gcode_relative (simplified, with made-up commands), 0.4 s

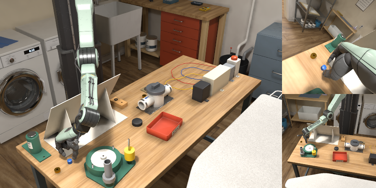R 535 -326 896, 0 0 -100, -79 -61 0, 20, tips 19 29 149, 20 83 150, 8 52 89, -13 48 80. Base. Camera 1539 -531 1819, -73 43 -53, 51 86 -1

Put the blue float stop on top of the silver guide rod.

G91 G1 X0.7 Y0.0 Z-19.5 A0.0 B0.0 C0.0 S19.7
M100 (thumb) 0.0 1.5 0.0
